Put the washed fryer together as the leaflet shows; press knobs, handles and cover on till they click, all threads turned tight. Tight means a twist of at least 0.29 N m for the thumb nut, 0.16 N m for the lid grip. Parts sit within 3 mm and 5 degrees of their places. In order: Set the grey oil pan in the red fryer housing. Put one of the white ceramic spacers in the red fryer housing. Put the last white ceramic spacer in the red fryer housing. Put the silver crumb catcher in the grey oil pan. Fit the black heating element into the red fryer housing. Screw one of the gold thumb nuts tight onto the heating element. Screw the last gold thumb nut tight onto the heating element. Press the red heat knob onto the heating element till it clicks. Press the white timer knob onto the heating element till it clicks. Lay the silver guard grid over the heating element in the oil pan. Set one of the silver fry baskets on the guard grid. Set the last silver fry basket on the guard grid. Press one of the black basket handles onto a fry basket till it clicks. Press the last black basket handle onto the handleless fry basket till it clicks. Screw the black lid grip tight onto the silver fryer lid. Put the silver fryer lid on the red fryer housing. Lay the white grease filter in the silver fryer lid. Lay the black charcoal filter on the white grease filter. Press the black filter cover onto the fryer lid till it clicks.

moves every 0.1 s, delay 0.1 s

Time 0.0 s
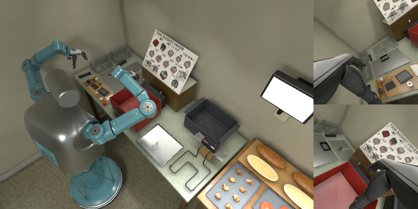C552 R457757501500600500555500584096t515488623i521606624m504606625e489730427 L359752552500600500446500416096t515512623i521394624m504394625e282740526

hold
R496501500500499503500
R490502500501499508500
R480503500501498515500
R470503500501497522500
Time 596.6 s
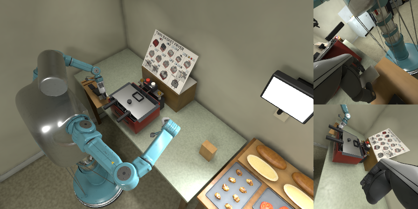C552 R513749403500600500498500600000t521544581i517548624m506544575e470708325 L392821527500600500450501587022t517479607i517428607m506456563e327732539

L504484499500497500500
L507470498500495500500e493482504
L510457497500493500500
L513451495500491500500
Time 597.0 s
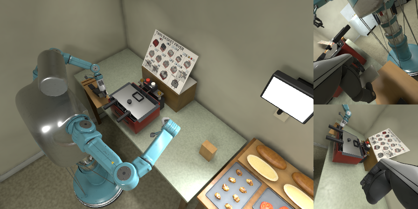C552 R513749403500600500498500600000t521544581i517548624m506544575e470708325 L394812527500600500445500584022t517479607i517428607m506455562e325728540

L516450494499489500500
L522453493499485500500
L527458491500481501500
L532466488500478501500e510483504
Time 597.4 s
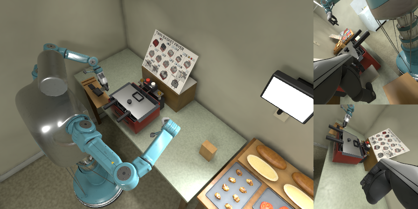C552 R512749403500600500498500600000t521544581i517548624m506544575e470708325 L402791524500600500430500572022t517479607i517428607m506455562e321719541

L535475487499475500500
L536484487499474500500
L536489487499475500500
L535493487499475500500
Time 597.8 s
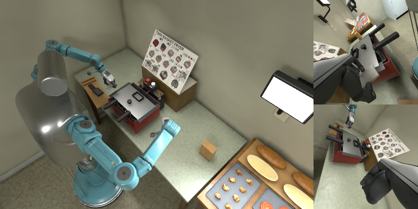C552 R512749403500600500498500600000t521544581i517548624m506544575e470708325 L417782519500600500410500543022t517479607i517428607m506455562e327713543

L535496487500474500500
L536497488500474500500
L536498488500474499500
L536500488500474499500
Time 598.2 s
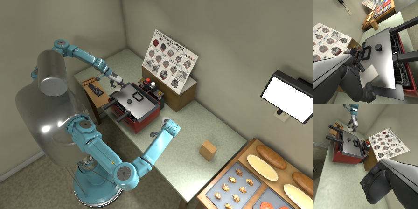C552 R513749403500600500498500600000t521544581i517548624m506544575e470708325 L432780513499600499400499508022t517479607i517428607m506455562e341713543

L536500487500474499500e544510491
L536500487499474499500e545508488
L536499488500474499500
L536500488500474500500
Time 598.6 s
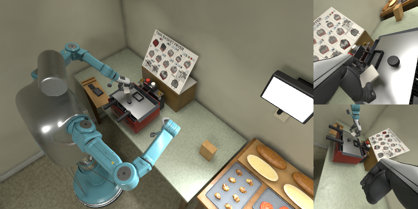C552 R513749403500600500498500600000t521544581i517548624m506544575e470708325 L447780508500600499404500471022t517479607i517428607m506455562e359717539

L535503487500475500500
L535509487500475500500
L533514488500477500500
L521510492500485499500e527507478
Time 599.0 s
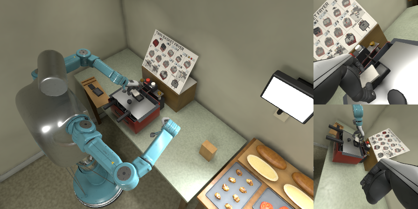C552 R513749403500600500498500600000t521544581i517548624m506544575e470708325 L462782502500600499422499438022t517479607i517428607m506455562e379722529

L508504497500494499500
hold
hold
hold
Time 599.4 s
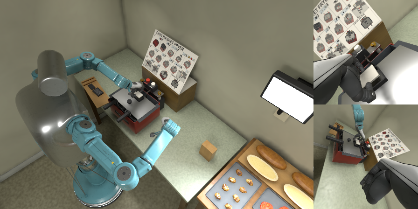C552 R512749403500600500498500600000t521544581i517548624m506544575e470708325 L466784501501600499428500431022t517479607i517428607m506455562e386724523

L499501499
L499502499
L499504499
L500505500
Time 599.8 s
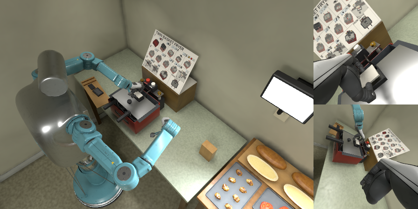C552 R513749403500600500498500600000t521544581i517548624m506544575e470708325 L466784501501600499428500431022t517479607i517428607m506455562e385724523

L500506500
L500504500
hold
hold
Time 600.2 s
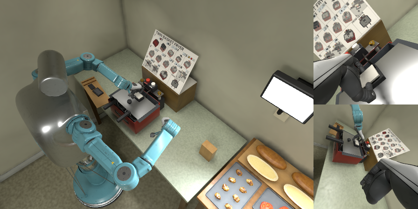C552 R513749403500600500498500600000t521544581i517548624m506544575e470708325 L466786501501600498428500431022t517479607i517428607m506455562e385725523

L500500500501500500500
hold
L501501500
L501503500
L500503500
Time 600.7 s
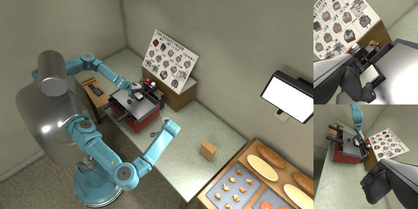C552 R513749403500600500498500600000t521544581i517548624m506544575e470708325 L466787501501600499427500431022t517479607i517428607m506455562e386725523

hold
hold
L500501501500499501500
Lt500496499i500504499
L500501500500500500500t500499500i500501500
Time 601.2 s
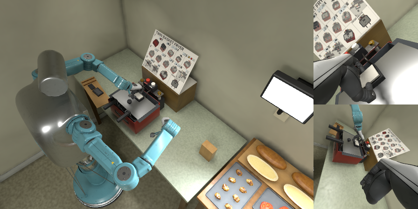C552 R513749403500600500498500600000t521544581i517548624m506544575e470708325 L466787501501600499428500431022t517479607i517428607m506455562e386725522

Lt500501500i500499500
Li500498500
Lt500502500i500498500
Lt499503500i500497500
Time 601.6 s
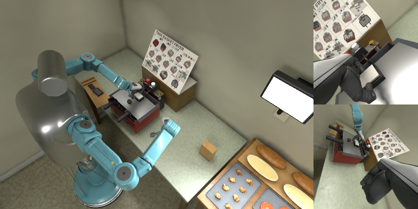C552 R512749403500600500498500600000t521544581i517548624m506544575e470708325 L466787501501600499428500431023t517480607i517427607m506455562e386725522

Lt498503500
Lt498503500i499497500
L500500500t500503501
L500497500
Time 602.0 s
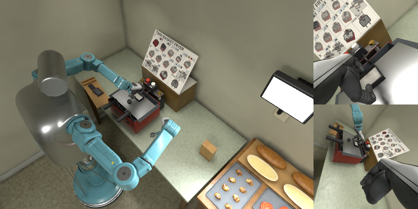C552 R513749403500600500498500600000t521544581i517548624m506544575e470708325 L466787501501600499428500431027t515482606i516424607m506455562e386725522

L500492500t501502500
L500479500t501500500m500501502
L500469500m500501506
L500477500t500499500m500501509e500485503
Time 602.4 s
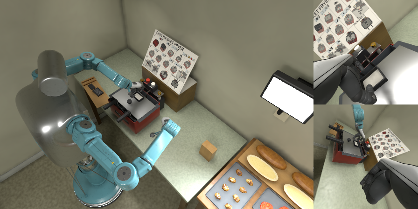C552 R513749403500600500498500600000t521544581i517548624m506544575e470708325 L466781501501600499428500431029t516484607i516423607m506456563e386724523

L500491500m500500508
Lm500500506
hold
L499500501t500501500i500498500
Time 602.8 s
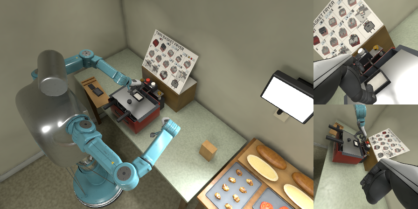C552 R513749403500600500498500600000t521544581i517548624m506544575e470708325 L466777501501600499428500431028t516483607i516423607m506457573e386720524

L493500504
L484500510i500499501
L470500518
L459500524
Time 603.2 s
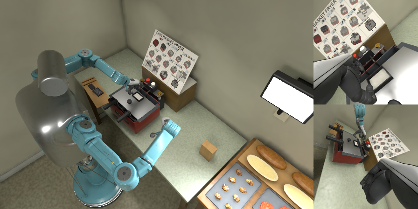C552 R513749402500600500498500600000t521544581i517548624m506544575e470708325 L461777504501600499428500431030t516484607i516422607m506457574e383720526

L453503527e454497527
L453507528500501501500e453497523
L453510528e450500519
L454513527e447502516
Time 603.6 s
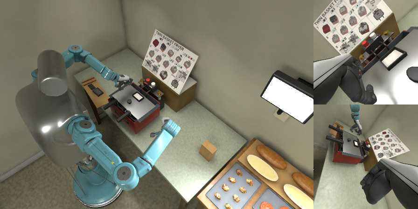C552 R513749403500600500498500600000t521544581i517548624m506544575e470708325 L442779515501600500427500431030t516484607i516422608m506457574e365719537

L454516527e449502511
L454518526e448502507
L455518526e448502503
L455518526500501500500e448500499
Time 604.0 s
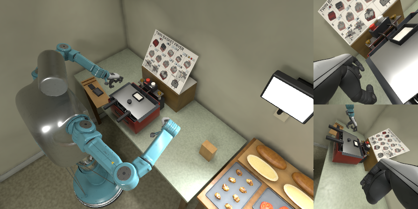C552 R513749403500600500498500600000t521544581i517548624m506544575e470708325 L422786527501600500427500432030t516484607i516422608m506457574e342720542

L455519527e449498496
L455519527
L455520526
L455519526500501501500
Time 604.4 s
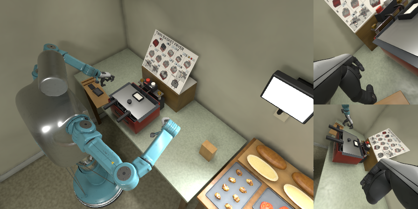C552 R513749403500600500498500600000t521544581i517548624m506544575e470708325 L403794538501600500426500432030t516484607i516422608m506457574e320720541

L455519526
L455520527
L456521526
L456523526
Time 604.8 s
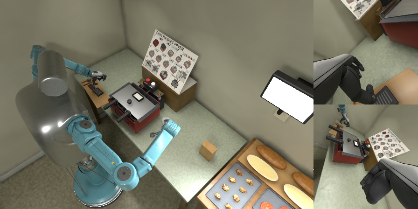C552 R513749403500600500498500600000t521544581i517548624m506544575e470708325 L384802549500600500426500433030t516484607i516422608m506457574e303718535

L458526525
L459529524
L461530523500501500500
L464529521
